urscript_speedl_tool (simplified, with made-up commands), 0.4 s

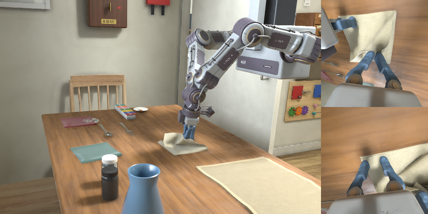R 135 442 1244, 0 100 0, 46 0 -89, 25. L 115 398 1139, -10 97 24, 12 25 -96, 2. Base. Camera 463, 1 25 97, 100 -3 0

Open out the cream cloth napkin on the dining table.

right: speedl(in_tool([0.002, 0.000, 0.001, 0.00, 0.00, 0.00]), a=5)
right: rq_move(168)
left: speedl(in_tool([0.000, 0.000, 0.000, 0.00, 0.00, 0.00]), a=5)
left: rq_move(236)
set_base([0.000, 0.000, 0.000])
